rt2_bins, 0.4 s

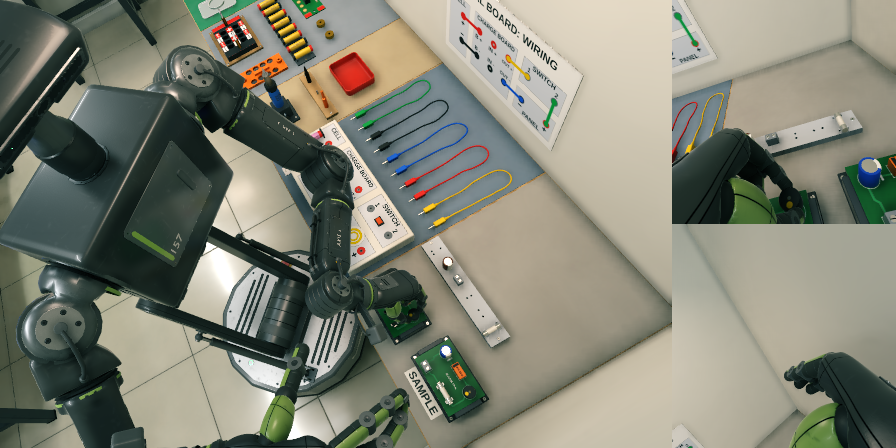R 465 -175 1278, 20 90 -39, 98 -16 13, 96, tips 15 -12 123, 21 106 124, 4 106 125, -13 107 122, -28 104 102. L 478 -5 867, 28 -18 -94, -57 -82 -2, 9, tips 16 -30 124, 16 -62 126, 7 -45 62, -10 -43 56, -22 -42 51. Camera 558 -192 1749, -30 34 -89, 94 29 -20

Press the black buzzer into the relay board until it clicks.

0 128 128 128 128 128 128 0 128 128 128 128 128 128 128 128 128 128 128 128 128 128 128 125 127 121 128 128 143 255 128 128 128 128 128 128 128 128 128 128 128 128 128 128 128
